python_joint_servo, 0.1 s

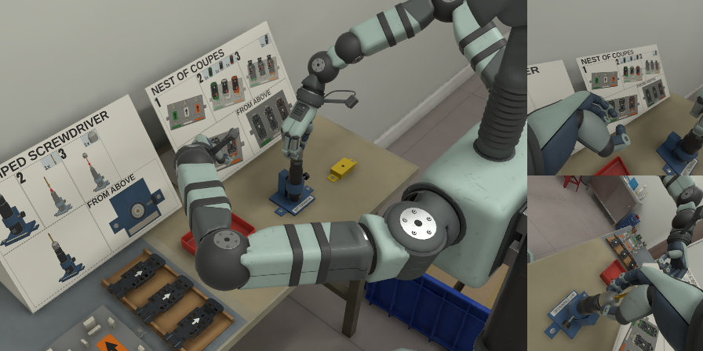R joints 124 18 44 96 10 -33 -86, 475 3 162, 1 0 -100, -6 100 0, 20, tips 10 23 104, 20 54 105, 6 56 106, -8 37 47. L joints 103 61 76 100 31 -15 -34, 552 163 209, -13 -70 -71, -99 17 1, 8, tips 14 -25 90, 15 -54 91, 5 -37 62, -8 -34 55. Torso joints 714. Base. Camera -213 866 1114, 49 -54 -68, -73 -68 1
right.servo_j([2.165, 0.307, 0.773, 1.680, 0.167, -0.575, -1.498])
right.gripper.move(0.020)
right.move_thumb(0.010, 0.023, 0.104)
right.move_index(0.020, 0.054, 0.105)
right.move_middle(0.006, 0.056, 0.106)
right.move_ring(-0.008, 0.037, 0.047)
left.servo_j([1.798, 1.064, 1.334, 1.746, 0.544, -0.267, -0.599])
left.gripper.move(0.008)
left.move_thumb(0.014, -0.025, 0.090)
left.move_index(0.015, -0.054, 0.091)
left.move_middle(0.005, -0.037, 0.062)
left.move_ring(-0.008, -0.034, 0.055)
torso.move(0.714)
base.move(0.000, 0.000, 0.000)

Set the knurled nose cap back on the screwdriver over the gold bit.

right.servo_j([2.218, 0.350, 0.812, 1.872, 0.285, -0.193, -1.113])
right.gripper.move(0.006)
right.move_thumb(0.015, 0.039, 0.099)
right.move_index(0.019, 0.047, 0.103)
right.move_middle(0.005, 0.048, 0.103)
left.servo_j([1.798, 1.063, 1.334, 1.744, 0.543, -0.267, -0.599])
left.move_thumb(0.014, -0.024, 0.090)
